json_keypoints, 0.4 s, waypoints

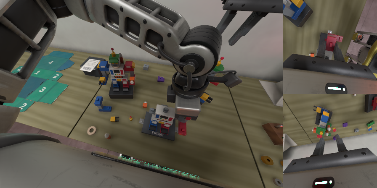R 434 -150 332, 21 0 -98, 1 100 0, 37. L 272 -84 166, -1 -21 -98, -100 4 0, 25. Base. Head 12 54. Camera 112 15 457, 58 12 -81, 21 -98 0
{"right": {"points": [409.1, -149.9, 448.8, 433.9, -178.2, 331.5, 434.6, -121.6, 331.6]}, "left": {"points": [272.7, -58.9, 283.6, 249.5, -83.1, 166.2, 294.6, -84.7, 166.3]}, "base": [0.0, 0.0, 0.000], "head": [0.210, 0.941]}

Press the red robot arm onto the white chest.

{"right": {"points": [409.1, -149.8, 448.9, 433.9, -178.2, 331.5, 434.6, -121.5, 331.6]}, "left": {"points": [274.2, -54.1, 279.8, 263.2, -78.8, 162.4, 284.1, -79.5, 162.5]}, "base": [-0.2, 0.0, 0.000]}
